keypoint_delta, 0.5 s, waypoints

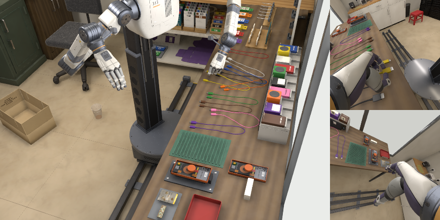R -269 865 1187, 0 100 0, 67 0 -75, 96, tips 15 -12 123, 21 106 124, 4 106 125, -13 107 122, -28 104 102. L 190 1213 1679, -32 94 12, 35 0 94, 4, tips 18 -33 106, 18 -60 108, 6 -45 64, -10 -42 56, -22 -42 51. Base. Camera 1237, -4 66 75, 100 6 0

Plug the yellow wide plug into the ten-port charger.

R500500499 L540466535484501456506501463t500497498i501504498m500500501r499501500l500500501 B500500500
